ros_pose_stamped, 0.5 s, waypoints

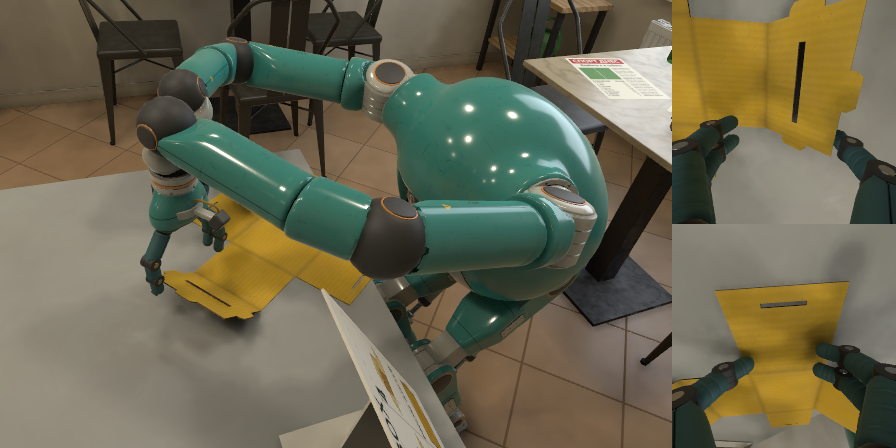R 492 -118 14, -21 27 -94, -86 -51 4, 62, tips 0 -40 137, 12 40 139, -12 38 139. L 606 9 58, 1 1 -100, 85 52 1, 100, tips 0 59 145, 12 -58 146, -12 -58 147. Base. Camera 699 589 639, -39 -65 -66, -89 46 8
right_pose: {position: {x: 0.4923, y: -0.1183, z: 0.0139}, orientation: {x: -0.853, y: 0.491, z: 0.162, w: 0.067}}
right_gripper: {position: 0.0618}
right_thumb: {thumb_x: 0.0000, thumb_y: -0.0398, thumb_z: 0.1375}
right_index: {index_x: 0.0115, index_y: 0.0403, index_z: 0.1388}
right_middle: {middle_x: -0.0115, middle_y: 0.0379, middle_z: 0.1388}
left_pose: {position: {x: 0.6062, y: 0.0090, z: 0.0580}, orientation: {x: 0.490, y: 0.872, z: 0.005, w: 0.003}}
left_gripper: {position: 0.1002}
left_thumb: {thumb_x: 0.0000, thumb_y: 0.0594, thumb_z: 0.1452}
left_index: {index_x: 0.0115, index_y: -0.0578, index_z: 0.1464}
left_middle: {middle_x: -0.0115, middle_y: -0.0581, middle_z: 0.1467}
base: {forward: 0.0000, left: 0.0000, turn_left: 0.000}

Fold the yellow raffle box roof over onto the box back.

right_pose: {position: {x: 0.4932, y: -0.1174, z: 0.0050}, orientation: {x: -0.852, y: 0.492, z: 0.163, w: 0.069}}
right_gripper: {position: 0.0579}
right_thumb: {thumb_x: 0.0000, thumb_y: -0.0412, thumb_z: 0.1385}
right_index: {index_x: 0.0115, index_y: 0.0304, index_z: 0.1386}
right_middle: {middle_x: -0.0115, middle_y: 0.0382, middle_z: 0.1389}
left_pose: {position: {x: 0.5618, y: -0.0192, z: 0.0997}, orientation: {x: 0.490, y: 0.872, z: 0.004, w: 0.002}}
left_gripper: {position: 0.1001}
left_thumb: {thumb_x: 0.0000, thumb_y: 0.0593, thumb_z: 0.1454}
left_index: {index_x: 0.0115, index_y: -0.0576, index_z: 0.1463}
left_middle: {middle_x: -0.0115, middle_y: -0.0577, middle_z: 0.1461}
base: {forward: 0.0000, left: 0.0001, turn_left: 0.000}
